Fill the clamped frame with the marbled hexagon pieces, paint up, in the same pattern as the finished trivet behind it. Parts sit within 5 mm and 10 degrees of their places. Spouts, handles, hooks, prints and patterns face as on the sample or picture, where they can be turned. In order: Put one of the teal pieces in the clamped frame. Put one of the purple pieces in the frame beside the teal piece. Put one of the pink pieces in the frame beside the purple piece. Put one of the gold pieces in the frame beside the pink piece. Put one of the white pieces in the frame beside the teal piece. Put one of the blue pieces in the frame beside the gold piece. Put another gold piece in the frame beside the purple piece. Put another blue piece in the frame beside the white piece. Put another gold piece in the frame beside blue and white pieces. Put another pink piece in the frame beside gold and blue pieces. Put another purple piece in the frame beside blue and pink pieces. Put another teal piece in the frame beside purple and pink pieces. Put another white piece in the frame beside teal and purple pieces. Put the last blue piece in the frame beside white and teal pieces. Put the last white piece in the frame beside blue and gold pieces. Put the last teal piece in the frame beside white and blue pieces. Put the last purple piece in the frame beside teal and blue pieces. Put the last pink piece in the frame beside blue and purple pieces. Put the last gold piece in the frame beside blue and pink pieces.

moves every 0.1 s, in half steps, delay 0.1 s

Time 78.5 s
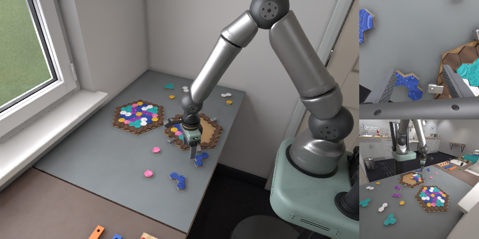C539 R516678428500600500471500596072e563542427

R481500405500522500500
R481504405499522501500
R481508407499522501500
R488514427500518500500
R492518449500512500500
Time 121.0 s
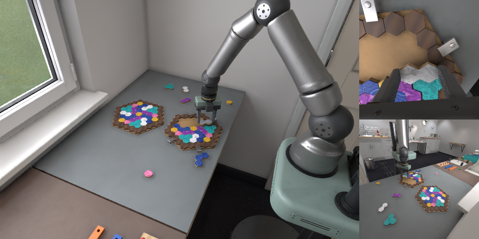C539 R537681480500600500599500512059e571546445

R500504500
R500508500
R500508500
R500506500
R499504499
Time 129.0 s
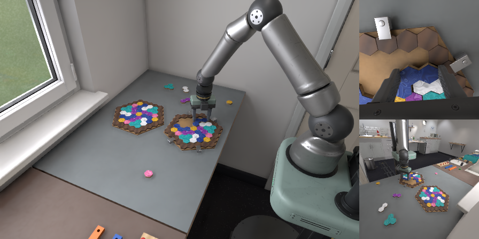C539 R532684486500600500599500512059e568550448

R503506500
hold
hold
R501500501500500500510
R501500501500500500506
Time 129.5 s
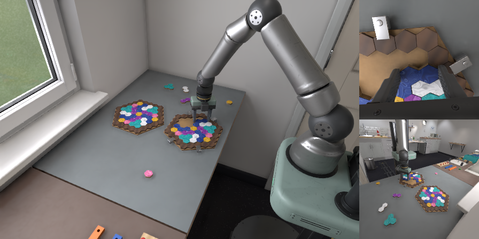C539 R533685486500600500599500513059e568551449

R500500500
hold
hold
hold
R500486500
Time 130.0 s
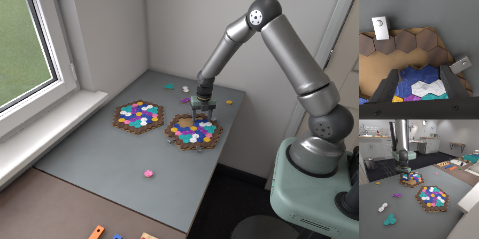C539 R533685486500600500599500513065e568551449

R499472504500500500477
R493470529503494500500
R487478559503486500500
R483486584503482500500
R479492600504478501500
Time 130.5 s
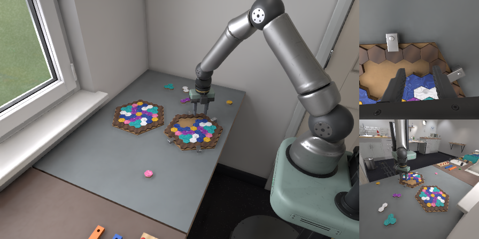C539 R531679495500600501598500520042e569550449

R475498605506476503500
R475500605506476503500
R475500605504476501500
R475500607506476503500
R475500607506476503500
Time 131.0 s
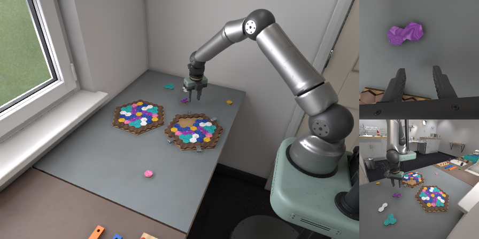C539 R524678524498600505591500541042e570563463

R475500605506476503500
R474504606506476503500
R475508602504476504500
R478514580504482504500
R486516557504488504500
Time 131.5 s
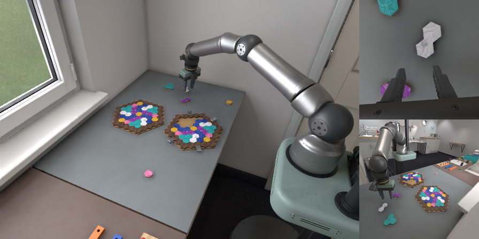C539 R518679552494600508579500561042e570588476

R490510529
R498504509501498501500
hold
hold
R499508501
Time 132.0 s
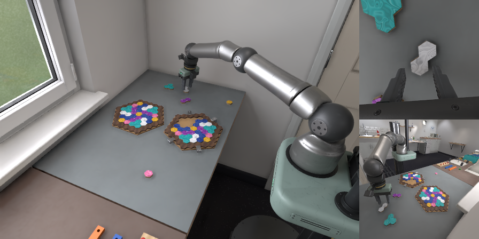C539 R516681557492599509577501564042e570601478

R500516500
R500522500
R500520500
R500514500
hold
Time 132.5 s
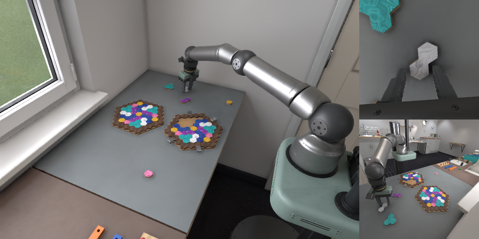C539 R516686557492599509577500564042e569604479

hold
R500500500500500500478
hold
hold
hold
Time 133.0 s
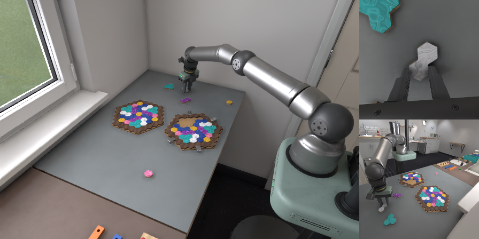C539 R516686557492599509577500564028e569604479

hold
hold
R500478500
R498458496
R499458472500494500500
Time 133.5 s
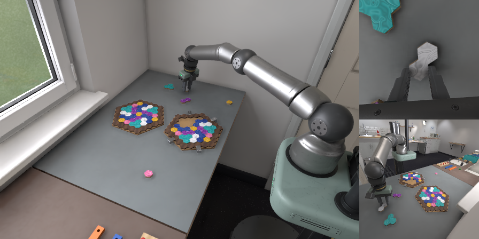C539 R516684557492599509577500564028e569603479

R497474443500490500500
R496482418500486500500
R495490401499484499500
R495496395499482499500e508414464
R495500395499482499500e507428466
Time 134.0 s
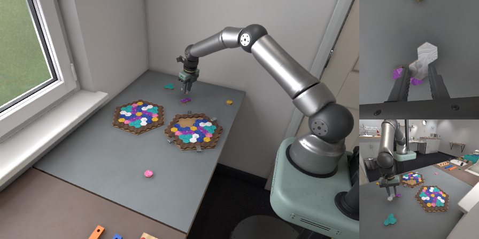C539 R515677537491599508569500573028e571578472

R495502395499484499500e502438462
R493502394500484500500
R492500396500482500500
R494498397499482499500
R494500397499484499500
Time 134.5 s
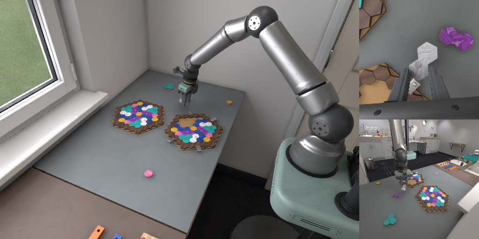C539 R513677508490599507556500583028e571560461

R494502397500484500500
R495504398500482500500
R495508401499482499500
R496516421499486499500
R497520446500492500500
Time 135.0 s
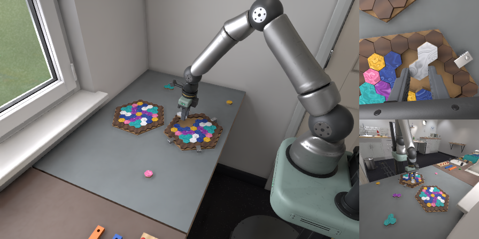C539 R512678481489599505541500591028e569551449

R499514475
hold
hold
R500500500
hold
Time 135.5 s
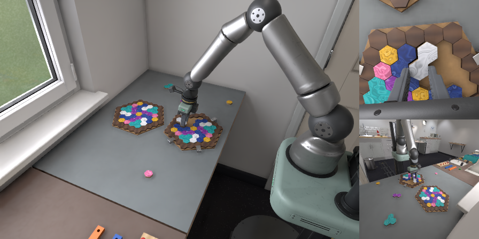C539 R512681476489599505540500592028e567550447

R500504500500498500500
R500508500
R499508501
R500506500
R501506499
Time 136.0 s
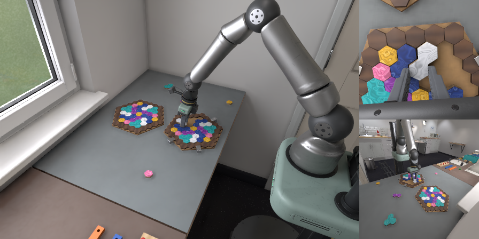C539 R512682476489599505539500592028e566551447

R503504497
R503504497
R500506497
R497506500
R496502502
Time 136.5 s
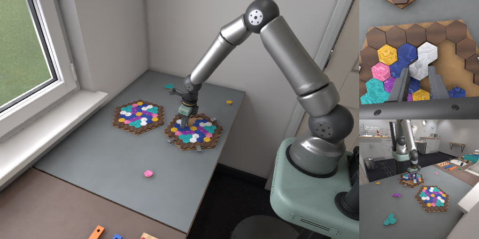C539 R512684475489599505539500592028e565552447

hold
hold
R499500501500500500510
R499500501500500500506
hold
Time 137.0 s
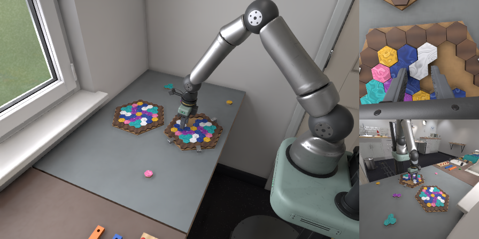C539 R512684476489599505539500592038e565552448

hold
hold
hold
R501486499
R500472503499500501507
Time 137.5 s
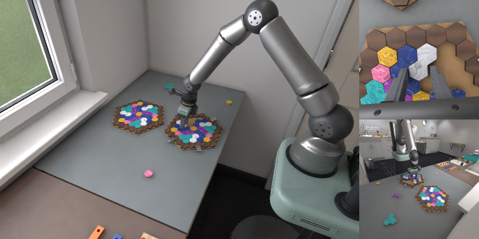C539 R512683475489599505539500592034e565552448

R494474527500504503500
R489484557503508506500
R483490579503512508500
R482494592505514510500
R481498599505514510500
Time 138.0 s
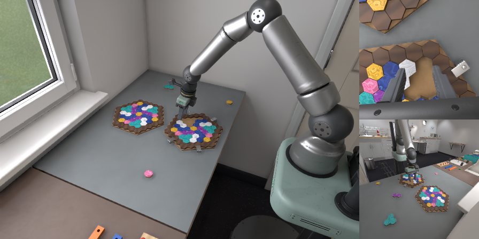C539 R509678486485599507544500590041e569552451

R481500599505514510500
R481500601508514510500
R479498600508514510500
R481498599508514510500
R482500600508516510500
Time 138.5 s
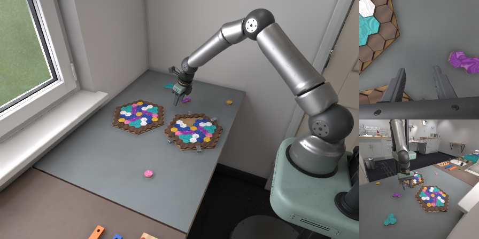C539 R503678516478596515557500582041e569562461

R481500599508516510500
R482500600508514510500
R482498600508514510500
R479498600509514508500
R479502600509514508500
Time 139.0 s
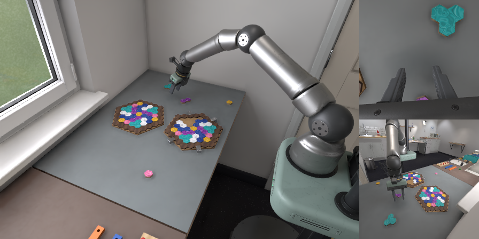C539 R498677544473593525568500574041e568577470

R481508596509514508500
R487514577507512507500
R491516551504508504500
R494510527503504503500
R498504509
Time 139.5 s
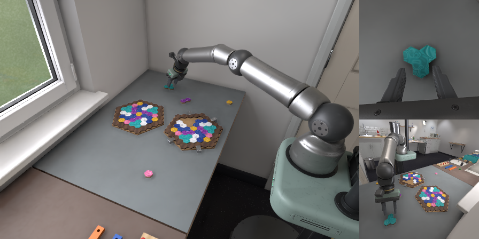C539 R494680564471590532575500566041e565603475

hold
hold
R500510500
R501518499
R501524499
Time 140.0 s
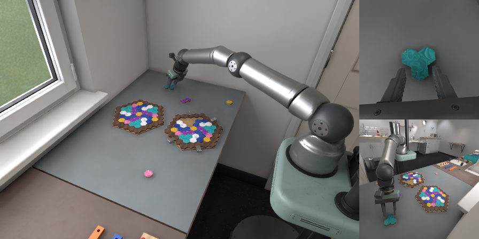C539 R494682565470590533575500566041e565605476

R500522500
R500514500
hold
hold
R500500500500500500478
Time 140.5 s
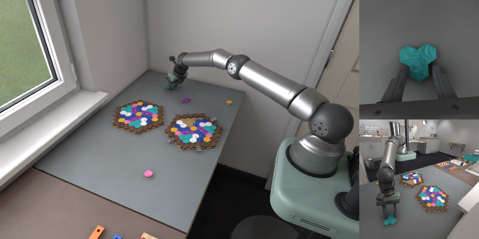C539 R494685564470590533575500566041e564608476

hold
hold
hold
hold
hold
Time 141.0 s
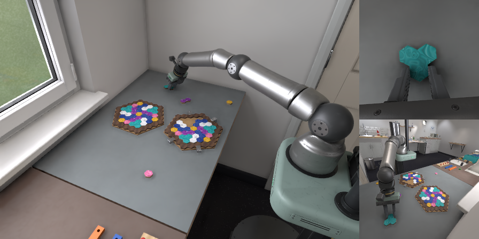C539 R494685564470590533575500566028e564608476

R500478500
R501458496500496500500
R509458473500482500500
R516474444500468500500
R524482417500454500500
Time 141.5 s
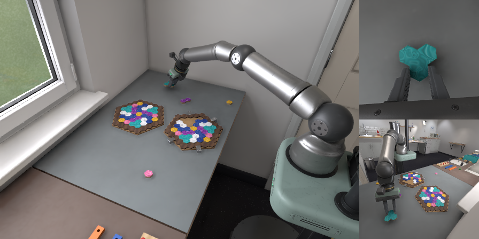C539 R495679562469590531571500571028e567598476

R528490398499442499500e577412513
R530498390499436499500
R531500388497434500500
R533500387497434500500
R534500388500436500500
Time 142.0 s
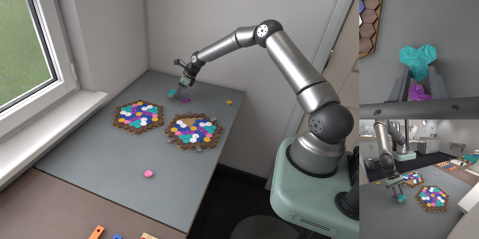C539 R504676532457590509519500598028e586575479

R534500388500436500500
R536502386497434500500
R537504391497436500500
R537510393499438499500
R531516412499448499500
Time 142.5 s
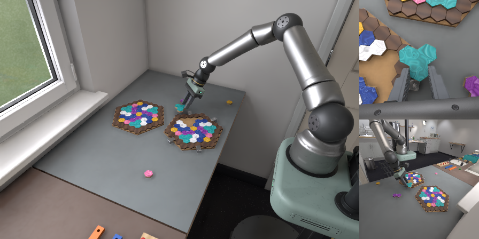C539 R514677501459590483460499592028e602570481

R521522438499464499500
R510518468497482500500
R504508490
hold
R500500500500500500500
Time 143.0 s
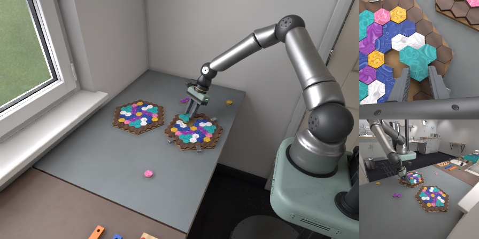C539 R517680490464589473440500580028e606572482

hold
R500504500
R501508501
R501510501
R500508500
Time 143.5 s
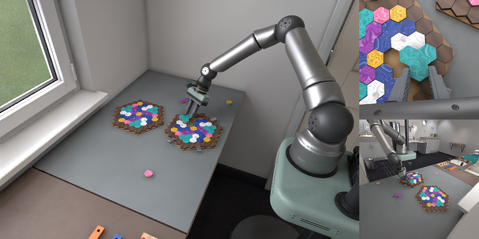C539 R518681490464589473440500580028e606572483

R500504497
R500502494
R500504497
R500506500
R497508503
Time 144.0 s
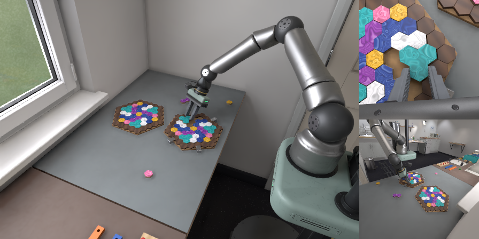C539 R518683489464589473440500580028e605573483

R496508504
hold
hold
hold
R497502500500500500510
